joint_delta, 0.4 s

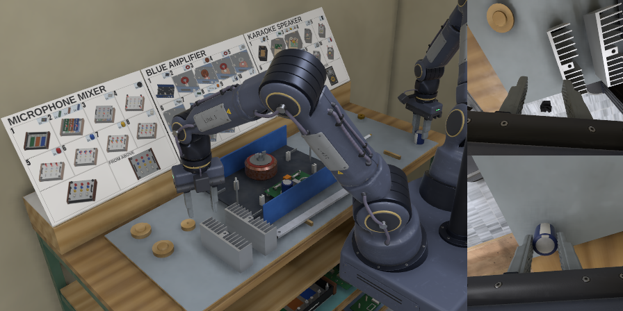R joints 35 26 -10 108 -18 34 -103, 335 -468 889, 0 0 -100, 96 -27 0, 31. L joints 37 18 20 100 -29 59 -30, 411 391 1013, 0 0 -100, -44 -90 0, 46. Torso joints 564. Base. Camera -377 949 1730, 65 -55 -51, -67 -74 -6

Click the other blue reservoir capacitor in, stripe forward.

R483472499507500525518470 B500500500
